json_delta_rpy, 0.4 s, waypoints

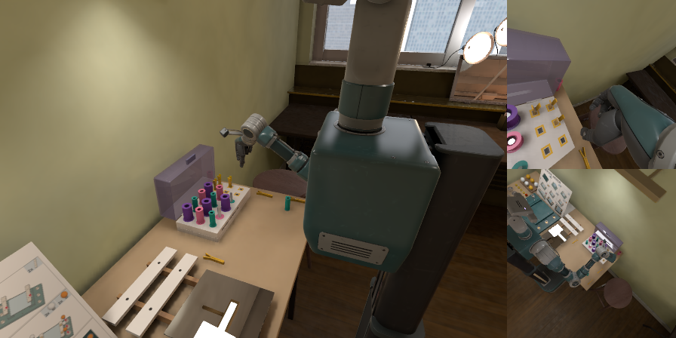R 471 -456 161, 9 1 -100, 58 -81 5, 24, tips 14 20 125, 15 74 125, 6 44 74, -10 40 66, -21 39 60. Base. Camera 66 455 687, 31 -81 -49, -94 -35 -1

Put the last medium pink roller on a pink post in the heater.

{"arm": {"position": {"x": 47.8, "y": -16.2, "z": 23.7}, "rotation": {"roll": -0.7, "pitch": 2.1, "yaw": 21.8}, "thumb": {"thumb_x": 0.1, "thumb_y": -0.1, "thumb_z": 0.0}, "index": {"index_x": -0.5, "index_y": -0.4, "index_z": 0.0}, "middle": {"middle_x": -0.1, "middle_y": 0.0, "middle_z": 0.0}, "ring": {"ring_x": 0.0, "ring_y": 0.0, "ring_z": -0.1}, "little": {"little_x": 0.0, "little_y": 0.0, "little_z": -0.1}}, "base": {"forward": -0.2, "left": -0.1, "turn_left": 0.0}}
